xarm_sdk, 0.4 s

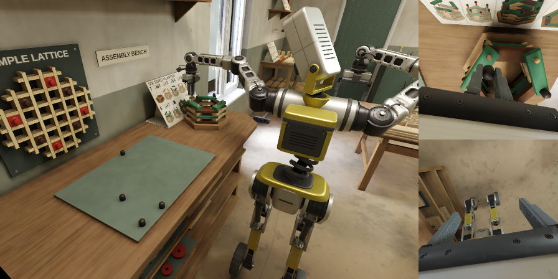R 378 -142 295, 0 0 -100, 0 -100 0, 110. L 240 699 198, 0 -1 -100, 99 -17 0, 21. Base. Camera -907 -16 632, 78 39 -49, 47 -88 3
right.set_servo_cartesian([377.7, -141.5, 295.3, 180.0, 0.0, 0.0])
right.set_gripper_position(850)
left.set_servo_cartesian([240.0, 699.0, 198.0, 179.9, 0.3, 80.2])
left.set_gripper_position(160)
base.move(0.0, 0.0, 0.0)

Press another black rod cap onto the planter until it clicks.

right.set_servo_cartesian([378.0, -141.6, 295.0, 180.0, 0.0, 0.0])
left.set_servo_cartesian([240.8, 707.9, 181.5, 179.9, 0.3, 80.2])
left.set_gripper_position(90)
base.move(-0.1, 0.0, 0.0)
